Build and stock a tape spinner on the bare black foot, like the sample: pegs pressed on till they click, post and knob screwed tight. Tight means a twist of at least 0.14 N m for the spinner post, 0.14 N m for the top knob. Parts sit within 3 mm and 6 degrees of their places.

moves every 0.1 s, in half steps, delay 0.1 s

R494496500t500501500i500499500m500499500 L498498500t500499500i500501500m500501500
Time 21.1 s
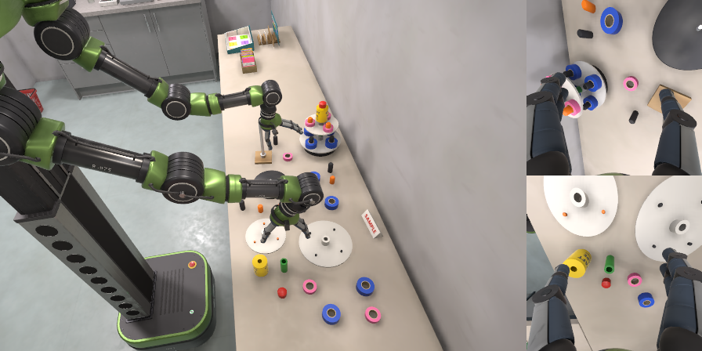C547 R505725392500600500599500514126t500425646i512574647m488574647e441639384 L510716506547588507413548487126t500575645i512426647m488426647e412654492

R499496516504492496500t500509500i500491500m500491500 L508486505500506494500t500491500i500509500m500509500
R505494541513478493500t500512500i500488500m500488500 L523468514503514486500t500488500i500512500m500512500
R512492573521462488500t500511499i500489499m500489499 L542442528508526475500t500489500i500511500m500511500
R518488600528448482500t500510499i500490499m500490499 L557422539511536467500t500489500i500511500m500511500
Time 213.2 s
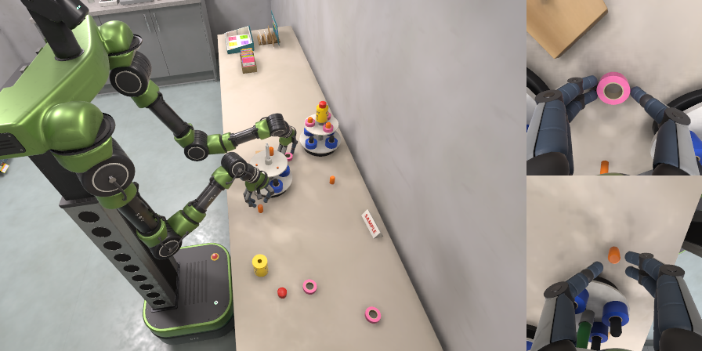C547 R481742444500600500403500478030t500476645i512523647m488523646e402719390 L513755520500600500567500574046t500532645i512468646m488469646e417712498

Lt500496500i500505500m500504500
Li500502499m500502499
Lt500493499i500505499m500505499
Lt500489497i500507498m500507498
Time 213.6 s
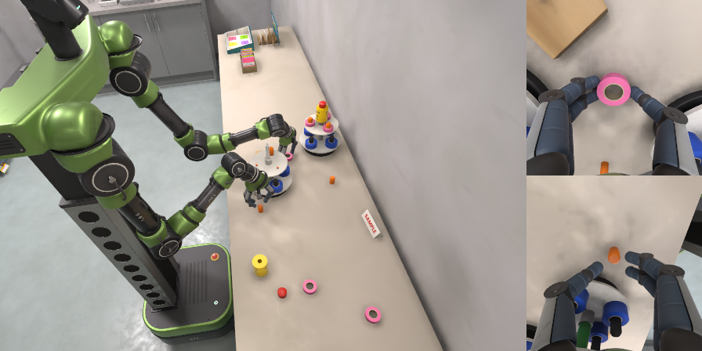C547 R481742444500600500403500478030t500476645i512523647m488523646e402719390 L513755520500600500567500574040t500529646i512472647m488473647e417712498

hold
Lt500489497i500510498m500509498
L498494498
L498474498
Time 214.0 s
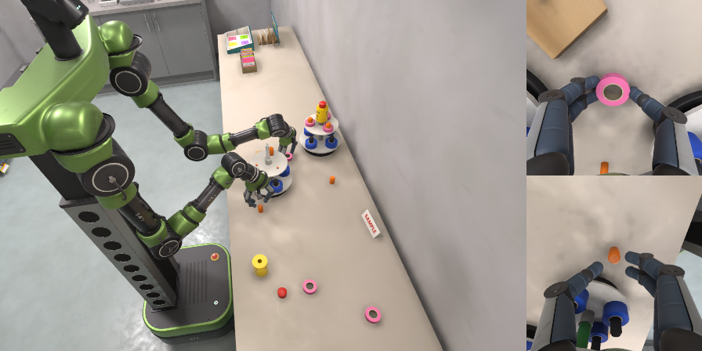C547 R481742444500600500403500478030t500476645i512523647m488523646e402719390 L513755520500600500567500574038t500527645i512472646m488473646e416712498

L498448498500502500500
L500420498500504500500
L498404496500508500500
L493396484500514500500
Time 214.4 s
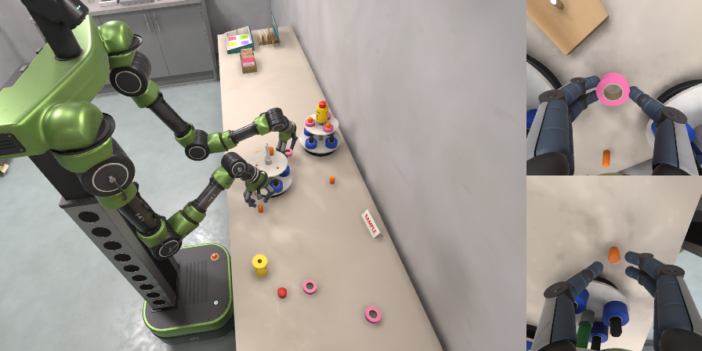C547 R481742444500600500403500478030t500476645i512523647m488523646e402719390 L513746520500600500568500573038t500527645i512472646m488473646e418712498

L486392467500522500500
L481394449500526500500
L478394438500528500500
L476396432500528502500
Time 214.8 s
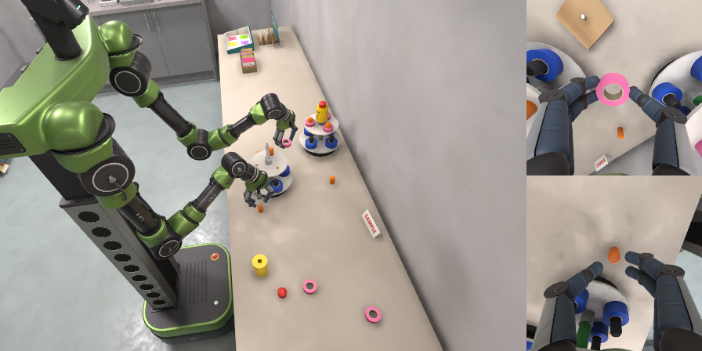C547 R481742444500600499403500478030t500476645i512523647m488523646e402719390 L511727514500600500577499564038t500527645i512472646m488473646e420711497

L475396430500530502500
L475398430500530502500
L476404434500530500500
L480428445500530500500
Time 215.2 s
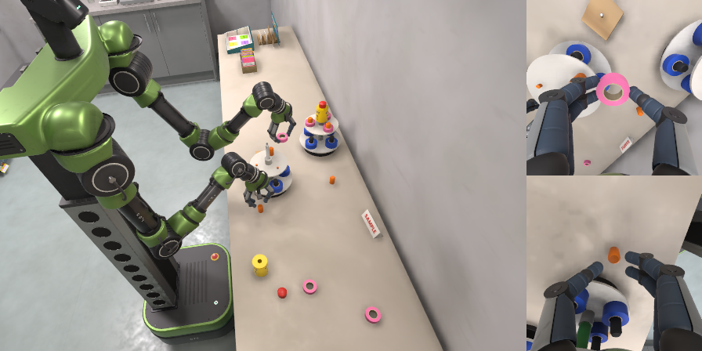C547 R481742444500600500403500478030t500476645i512523647m488523646e402719390 L507708502500600501587500549038t500527645i512472646m488473646e425709494

L485454459500530500500
L489482477498524502500
L495500490498516502500
L496506496
